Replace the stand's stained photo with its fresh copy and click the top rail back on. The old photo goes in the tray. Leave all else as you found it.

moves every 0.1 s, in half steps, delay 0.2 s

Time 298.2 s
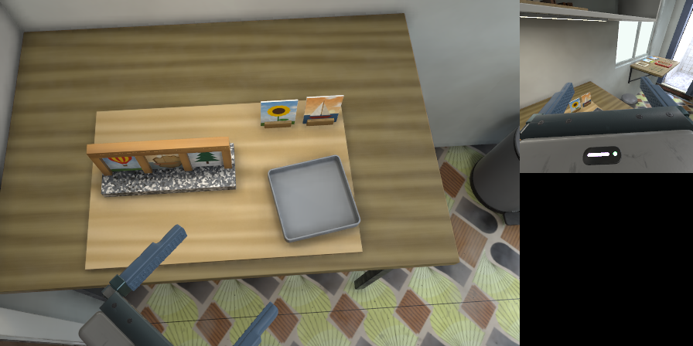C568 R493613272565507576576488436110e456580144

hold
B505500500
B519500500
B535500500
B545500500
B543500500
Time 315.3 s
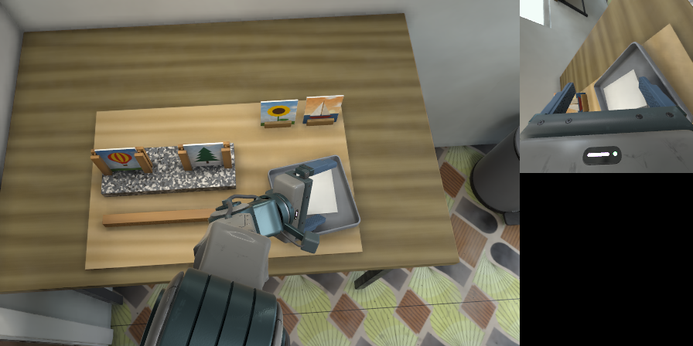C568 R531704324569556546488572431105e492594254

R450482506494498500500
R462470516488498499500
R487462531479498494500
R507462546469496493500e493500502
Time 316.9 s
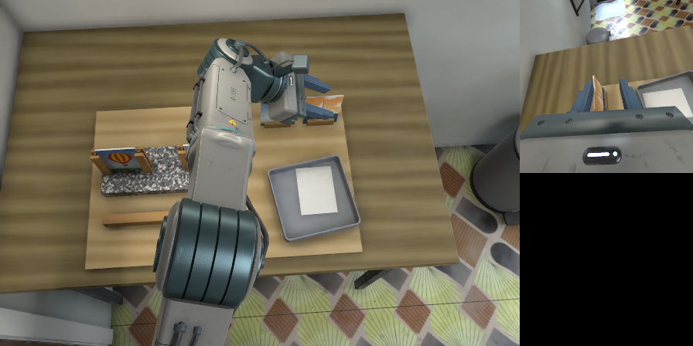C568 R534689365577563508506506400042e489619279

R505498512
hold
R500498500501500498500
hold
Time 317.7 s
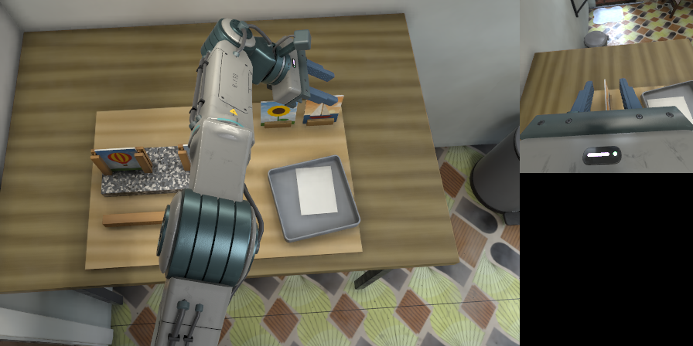C568 R536689369578562505506500400042e488625282

R502546501
R500542500
R500528500
R498514499
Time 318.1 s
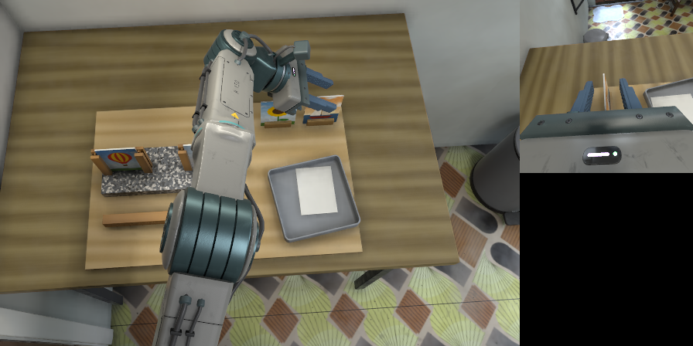C568 R536697369578562505506500400042e488628284

hold
R500500500
R501500498500500500460
R501500498500500500460
R500500500500500500460
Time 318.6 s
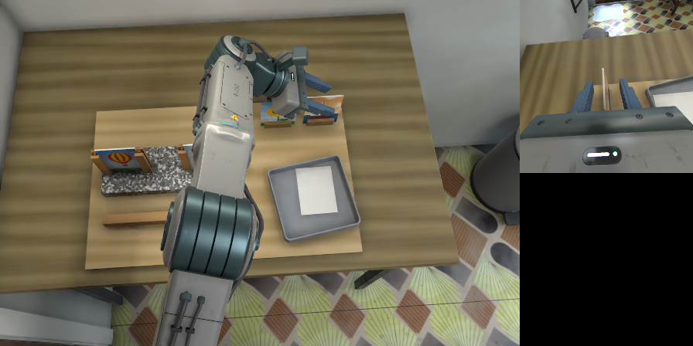C568 R536699369578562505506500400042e488629284

R500500500500500500488
R500500500
hold
hold
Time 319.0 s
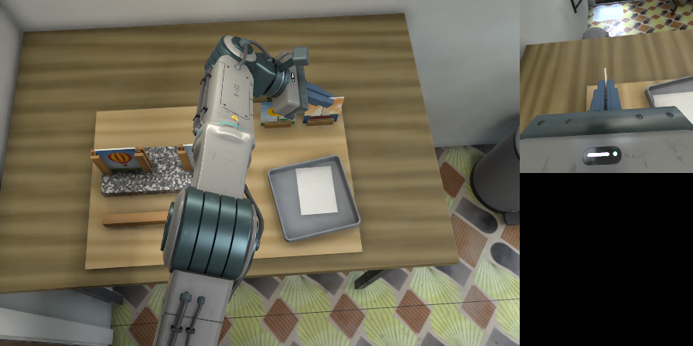C568 R536699369578562505506500400003e488629284

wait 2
R500488500500500500506
R500472500
R500450500
R500434500
R500416500
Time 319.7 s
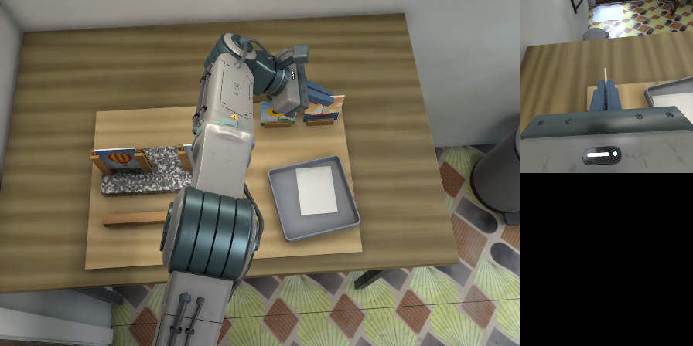C568 R536695369578562505506500400003e488627283

R498406499e501468482
R489396495e498464479
R476398489
R445418480
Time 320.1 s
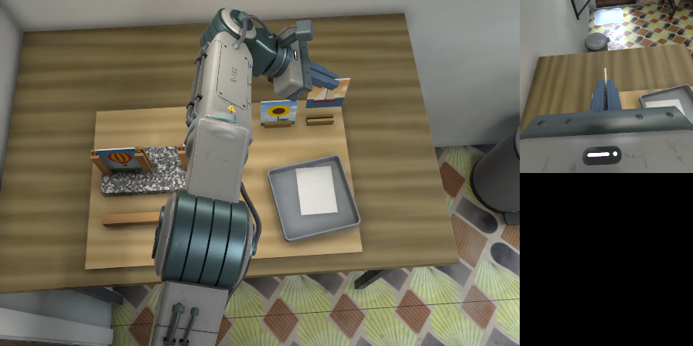C568 R535675369578562505507500400003e487620279

R417446471
R399474466
R394492463
R392502462
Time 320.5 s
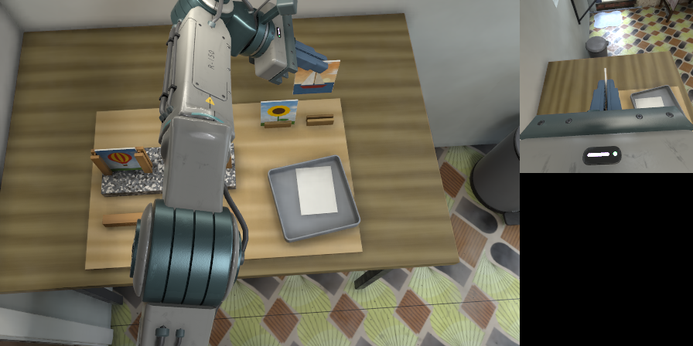C568 R523662364578562506507500400003e481609273

R392502462e464472481
R392502462e465476484
R392502462e463480485
R390502461e460484488
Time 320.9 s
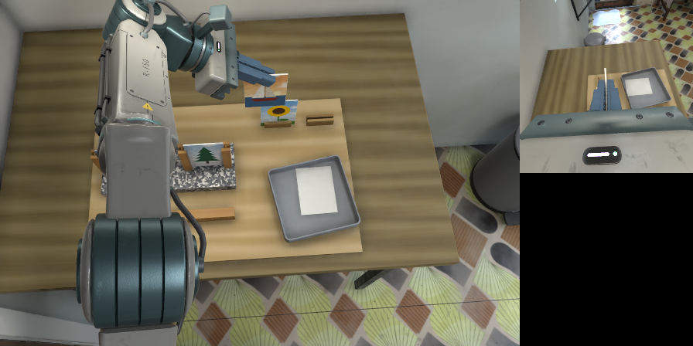C568 R500662356579562506507500400003e472603269

R392502462
R394502463
R394502463
R403506467
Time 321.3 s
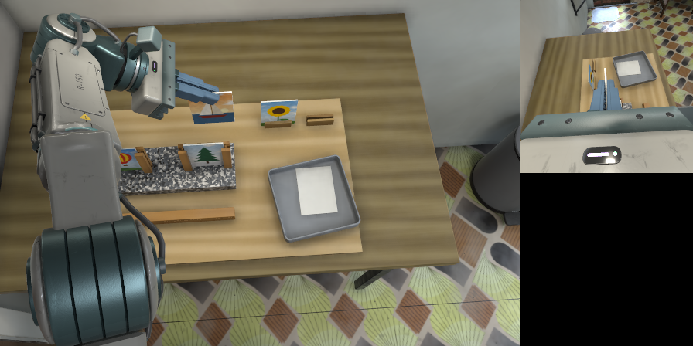C568 R478663347579562505507500400003e464600267

R421512472
R451520483
R478522491
R495516496502500501500
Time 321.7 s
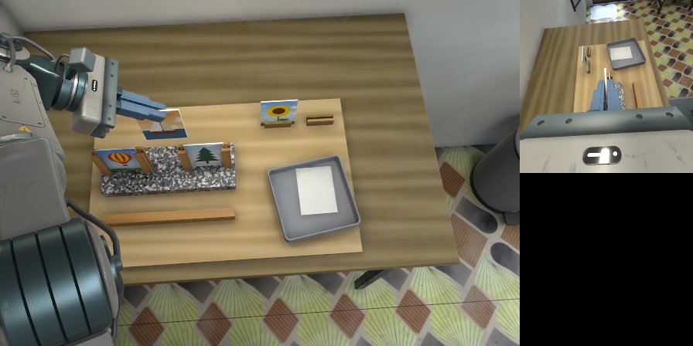C568 R460664341579562505507500400003e456600266

hold
hold
hold
R502512501
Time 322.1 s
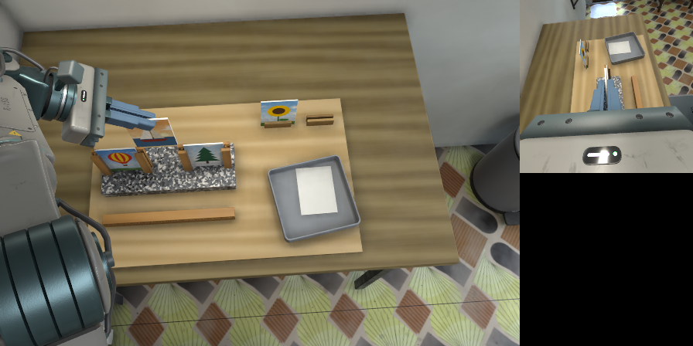C568 R458667340578562506507500400003e456600267

R502522501498500499500
R502532501
R500536500
R500542500
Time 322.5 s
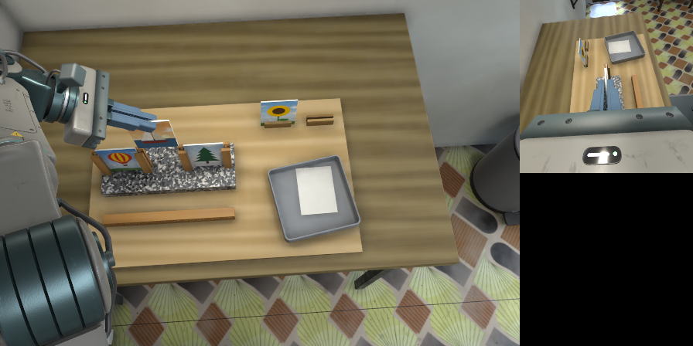C568 R458670340579562505507500400003e456602268

R500546500e506518516
R500556500
R500564500
R499558502500498500500
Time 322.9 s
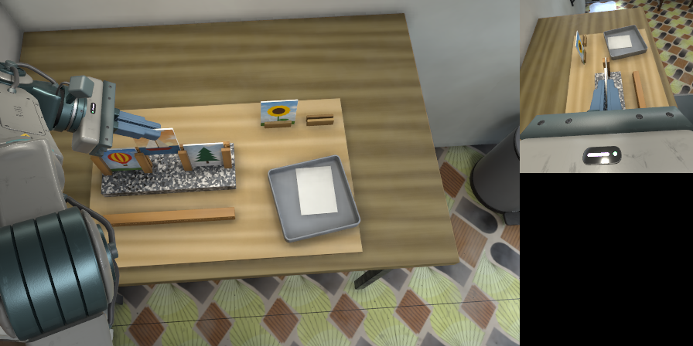C568 R458681340579562505507499400003e456605271

R500548500
R500536500
R500528500
R500514500
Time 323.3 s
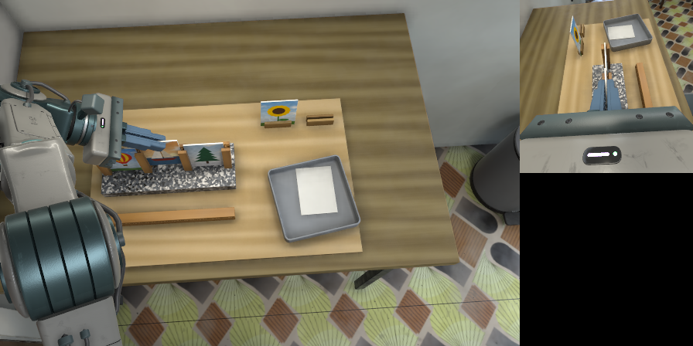C568 R458690340579561505507499400003e455609275

R500504500
hold
hold
R500500500500500500539
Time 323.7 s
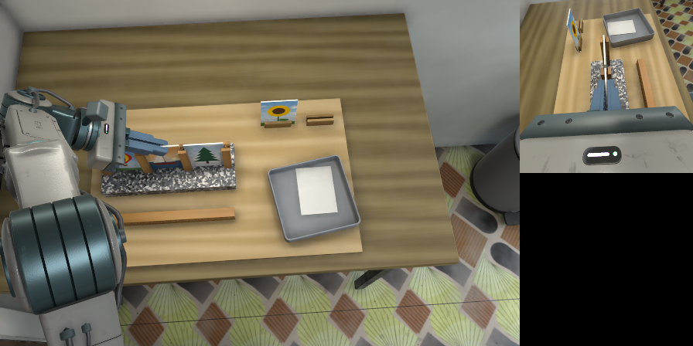C568 R458693340579562505507499400003e455610275

hold
hold
hold
hold
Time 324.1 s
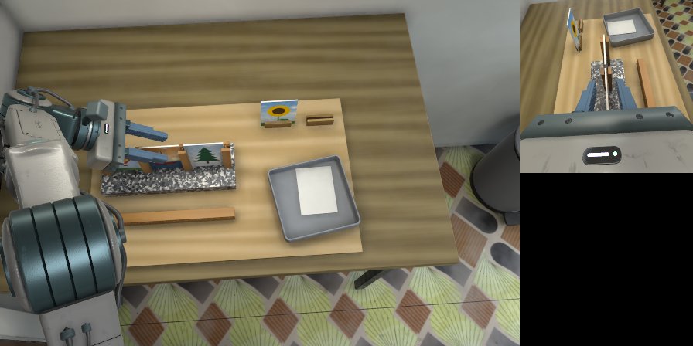C568 R458693340579562505507499400042e455610275

hold
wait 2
R500490500
R501476498
R500456492
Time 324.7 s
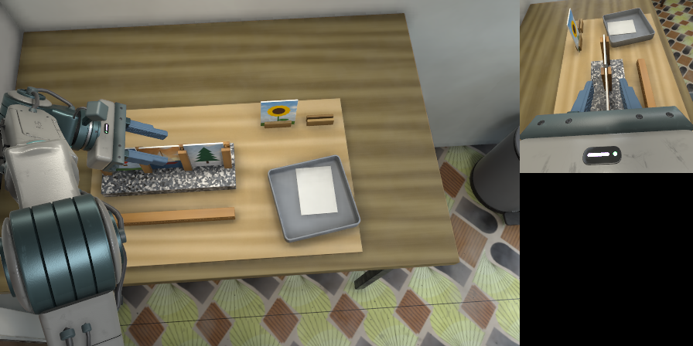C568 R458692340579562505507499400042e455610275

R500446477
R503458447
R506480416500502500500e517448451
R505508404e515454455
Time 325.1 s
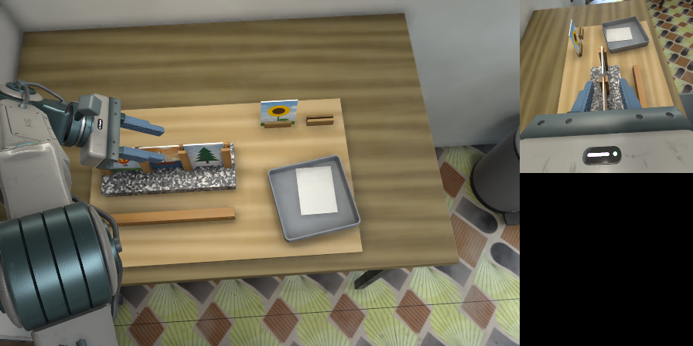C568 R459683335579562506508500400042e456603269

R506534410e510470467
R503564434499500502500
R501586461
R501588484
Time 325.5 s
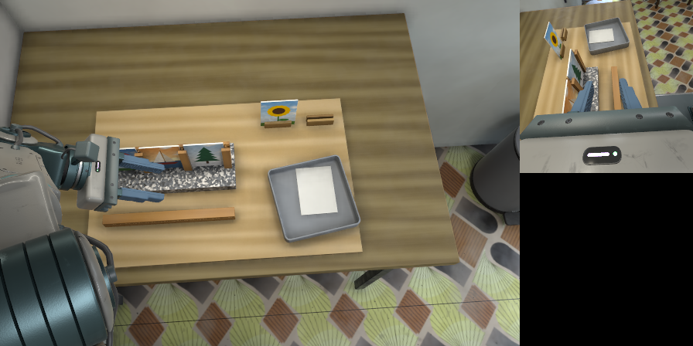C568 R460689317578562506507500400042e458597263

R499576496
R501552498
R500534500
R500516500
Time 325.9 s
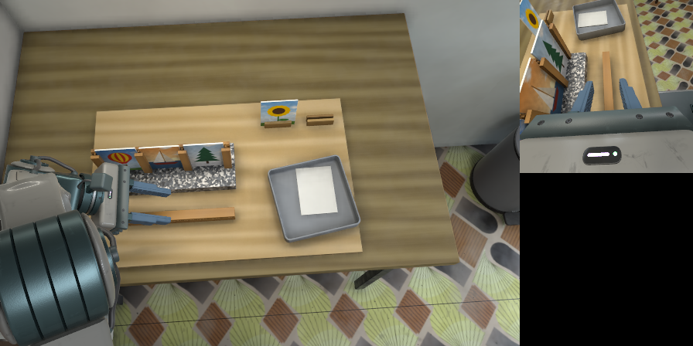C568 R460705315578562505507500400042e456603270

R500506500
hold
hold
R500510500
R500522500
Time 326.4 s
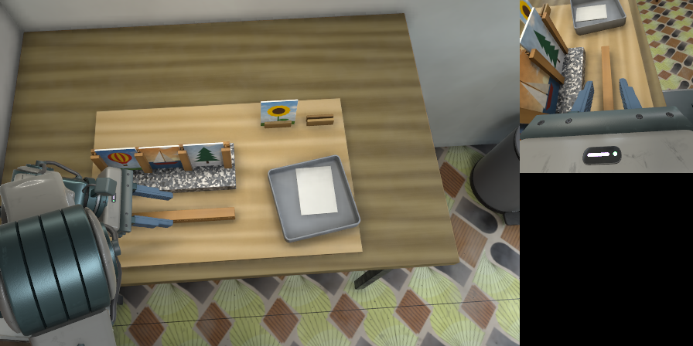C568 R460707315578562505507500400042e456605271

R500536500
R500544500
R502540499
R502530501e501522517
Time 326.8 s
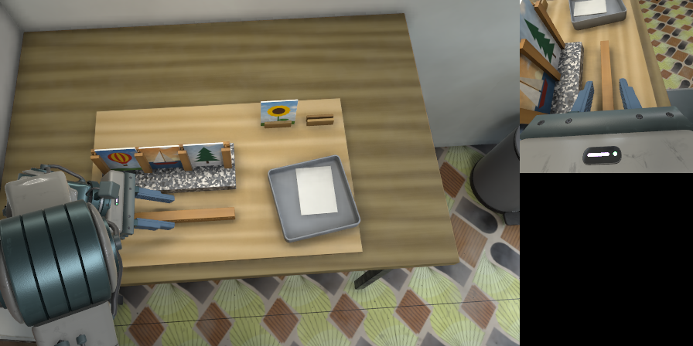C568 R460714315578562505507500400042e455609274

R500516500
hold
hold
R500498500502500501460
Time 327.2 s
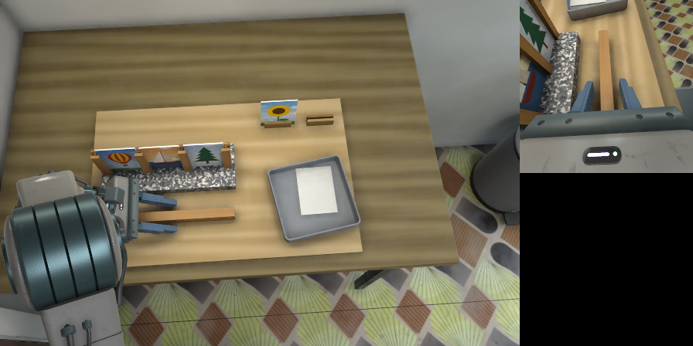C568 R460718315578562505507500400042e455612276

R500500500502500501460
R500500500500500500470
hold
hold
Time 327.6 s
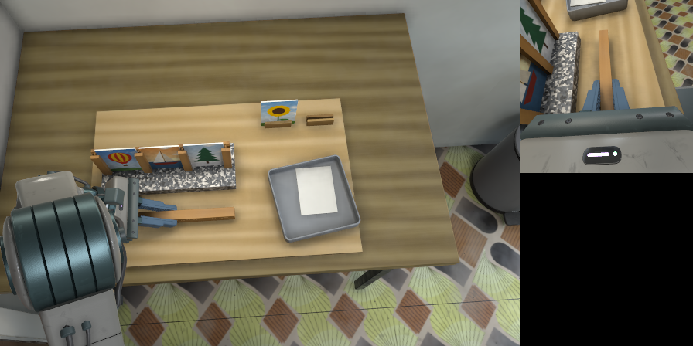C568 R460718315578562505507500400018e455611276

hold
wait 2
R500488500
R500474500
R501452498
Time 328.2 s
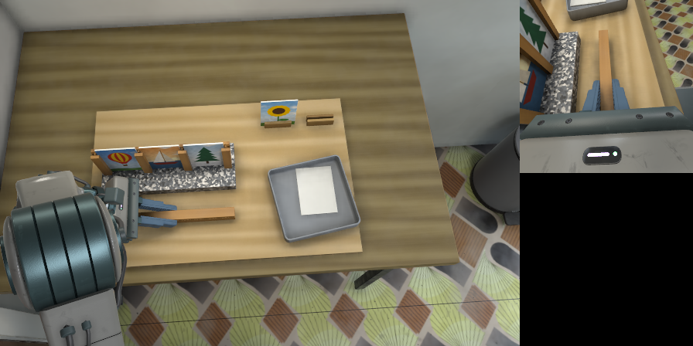C568 R460716315578562505507500400018e455611276

R501432498
R500410500
R501398502
R500394515501502498500e515456456
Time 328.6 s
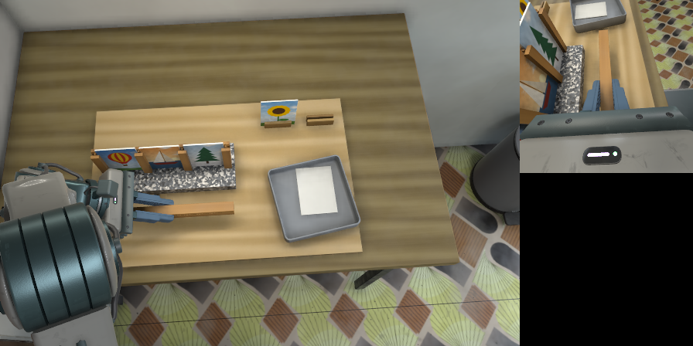C568 R460701315578563505507500400018e456603269

R499402533
R496428563
R496458584
R494486590
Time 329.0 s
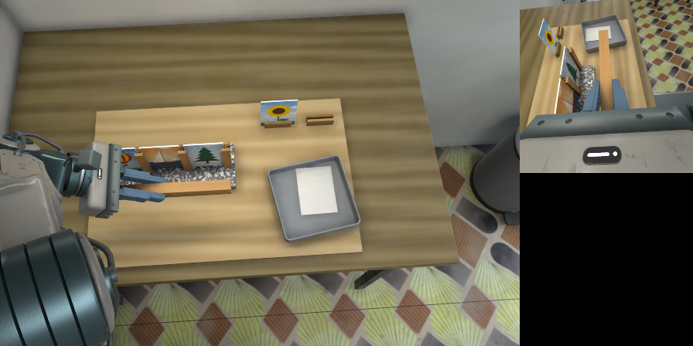C568 R460684322578562505506500400018e458597263

R496502578
R496506557
R497506537
R499504516
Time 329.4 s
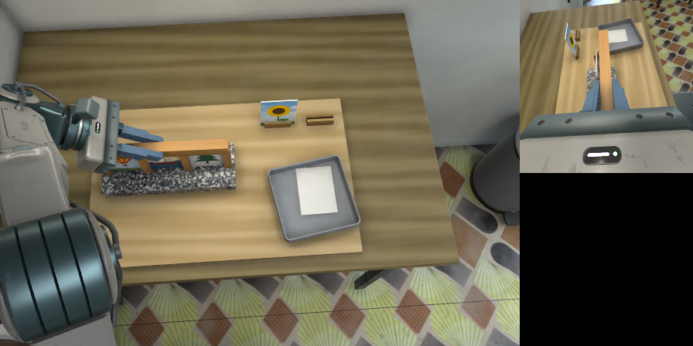C568 R458683338578562505506500400018e456605271

R501500504
hold
R500500500
R500502500
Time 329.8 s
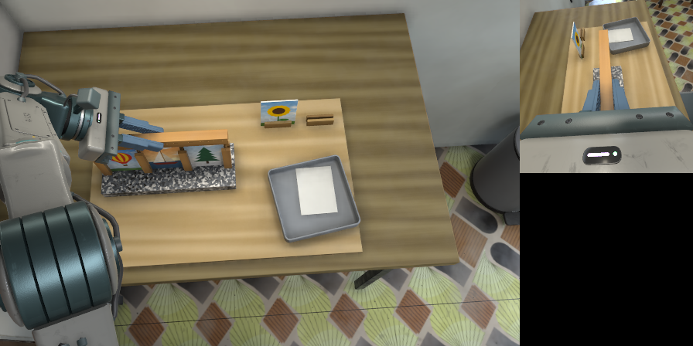C568 R458683340578562505506500400018e456606272

R500510500
R500518500499498502500
R499522502
R500522500
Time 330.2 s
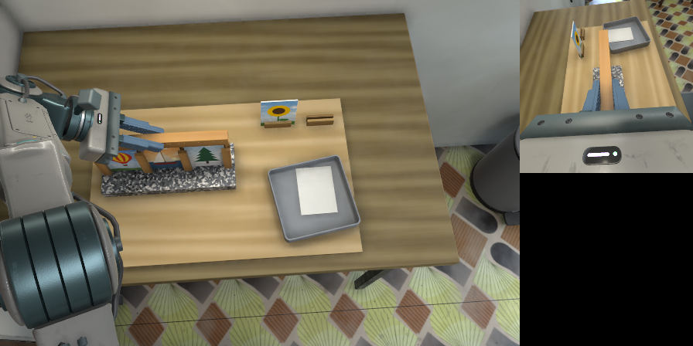C568 R458685340578562505507500400018e456607272

R500524500
R500524500
R500520500
R500518500
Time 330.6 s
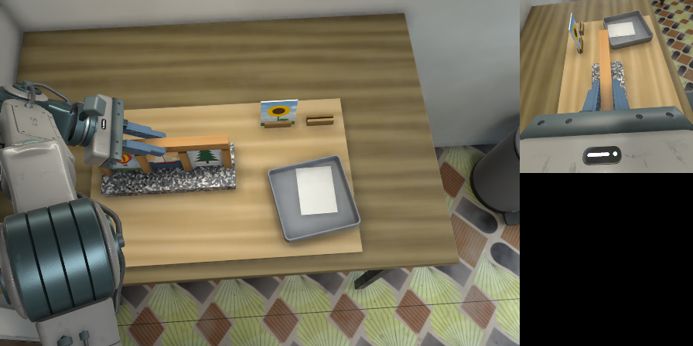C568 R458690340578563505507500400018e455609274

R500522500
R500526500e505512510
hold
hold
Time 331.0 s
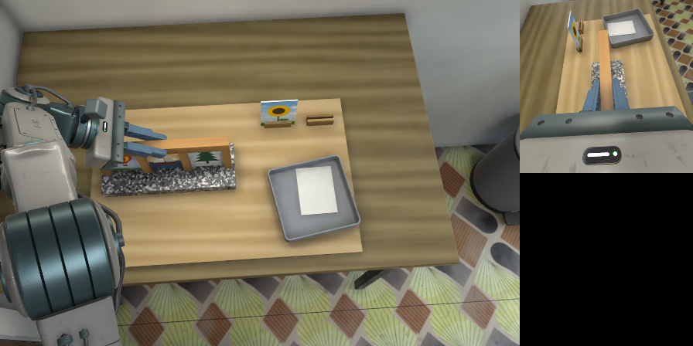C568 R458691340578562506507500400018e455609275

hold
R502518501
R502510501
R502504501
R500496500
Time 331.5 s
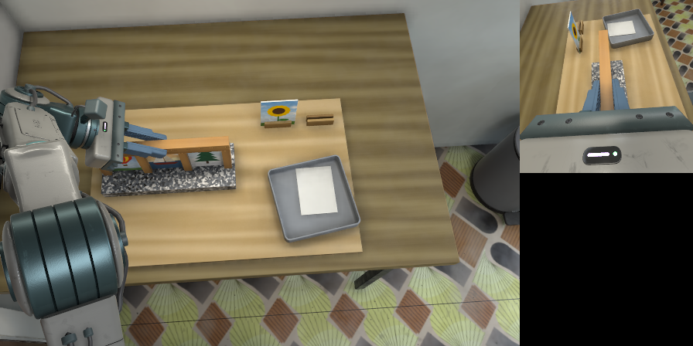C568 R458691340578562506507500400018e456609275

hold
R500494500
hold
hold
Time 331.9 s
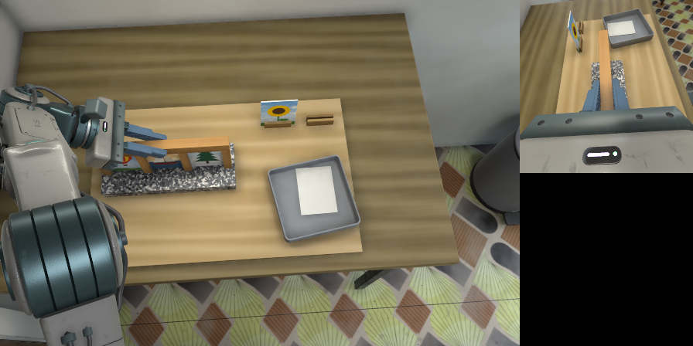C568 R458691340578562506507500400018e456609274

R500494500500500500532
hold
R498498499
hold
R498498499
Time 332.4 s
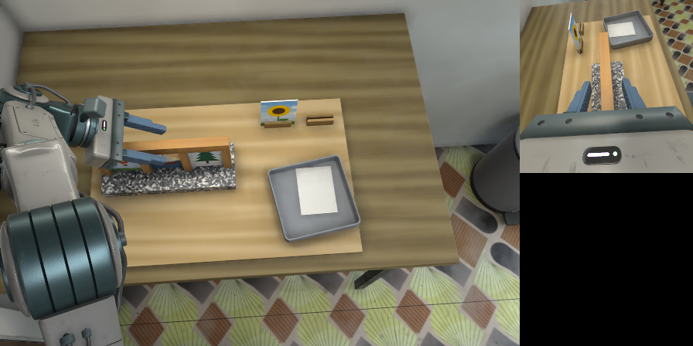C568 R458690340578562506507500400050e456609274

R498488499
R494470498
R490454493
R486438483
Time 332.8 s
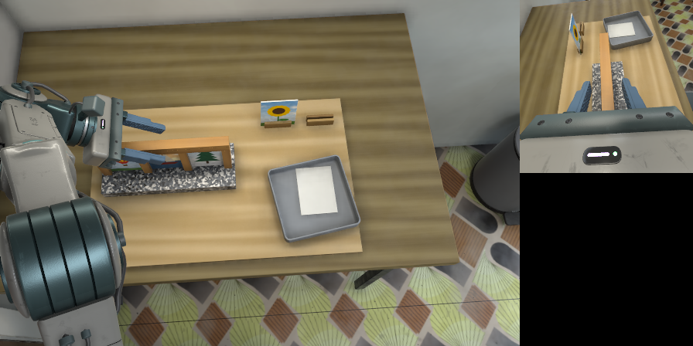C568 R458687340578562506507500400050e456608273

R486426471
R490424464
R492434462
R494452469
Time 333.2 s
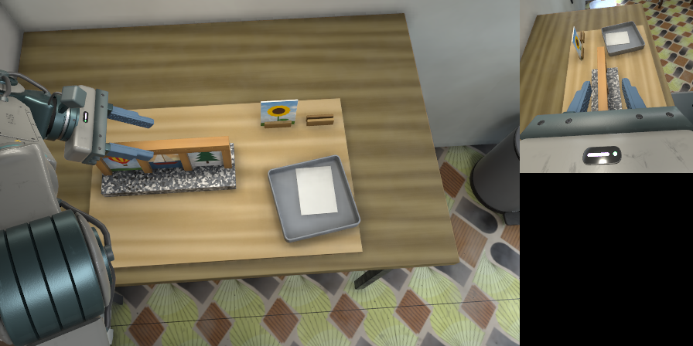C568 R455671334578562506507501400050e455600266

R496468478
R497482489
R499492496
hold
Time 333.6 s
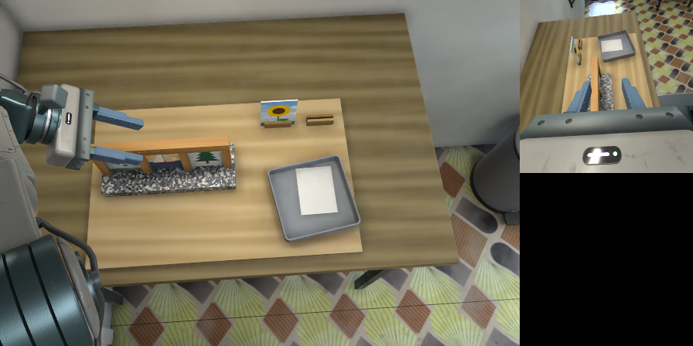C568 R454665330578562506507500400050e456595260

hold
hold
hold
hold
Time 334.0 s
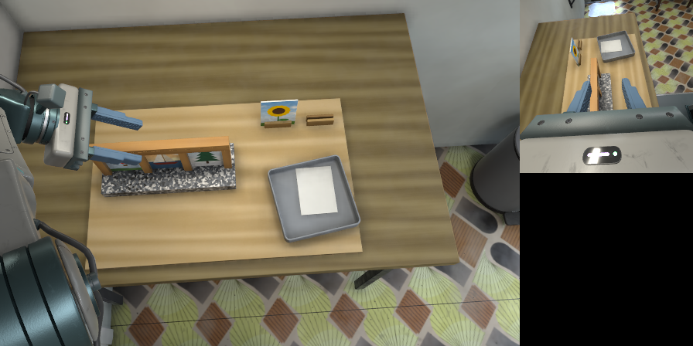C568 R454665330578562506507500400050e456595260

hold
hold
hold
hold
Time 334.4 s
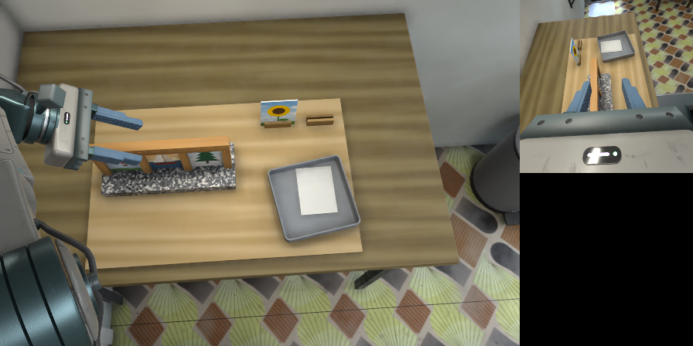C568 R454665330578562506507500400050e456595260

done
